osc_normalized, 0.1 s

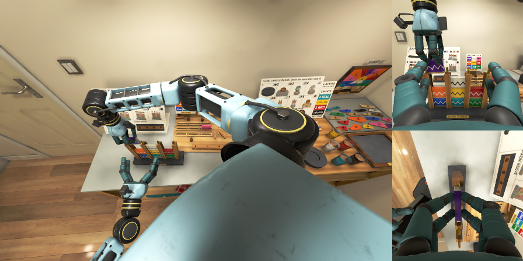R 533 -84 247, -1 -3 -100, 64 -77 2, 6, tips 18 -11 131, 19 11 131, -19 12 130, -19 -11 130. L 398 -53 249, 65 -75 9, -75 -66 0, 110, tips 19 63 131, 19 -63 131, -19 -63 131, -19 63 131. Base. Head -49 55. Camera 102 -53 760, 37 -43 -82, -75 -66 0

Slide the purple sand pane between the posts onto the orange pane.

[-0.013, -0.010, -0.079, 0.055, -0.044, 0.001, 1.00, 0.000, 0.000, 0.000, 0.000, 0.000, 0.000, 0.000, 0.000, 0.000, 0.000, 0.000, 0.000, 0.000, 0.000, 0.000, 0.000, 0.000, 0.000, -0.96, 0.000, 0.000, 0.000, 0.000, 0.000, 0.000, 0.000, 0.000, 0.000, 0.000, 0.000, 0.000, 0.000, 0.000, 0.000, 0.000, 0.000]
